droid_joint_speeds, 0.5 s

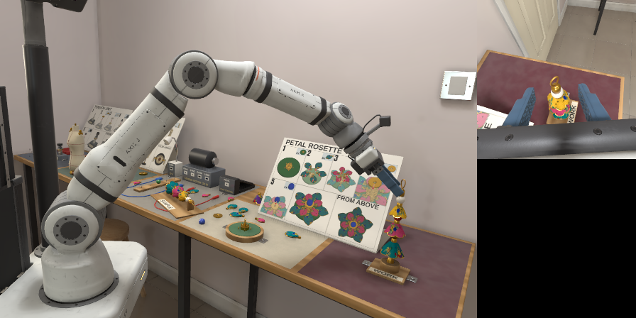R joints -15 33 77 -43 37 -117, 802 101 231, 69 -24 -69, -34 -94 -1, 59. Torso joints 352. Base. Camera 385 -695 475, 3 97 -23, 100 -2 5

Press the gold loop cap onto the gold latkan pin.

[-0.17, -0.39, 0.36, -0.06, 0.13, 0.15, 0.36, 0.000, 0.000, 0.000, 0.000]
